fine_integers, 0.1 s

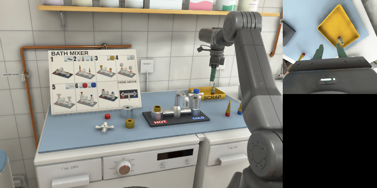R 438 -579 133, 0 0 -100, 25 -97 0, 44. Base. Camera 71 589 471, 54 -76 -36, -81 -59 3
43847,-57933,13297,31139,3879,59,4393,0,0,0

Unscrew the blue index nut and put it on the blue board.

43424,-52803,14416,31376,2112,-53,4393,-8,22,0
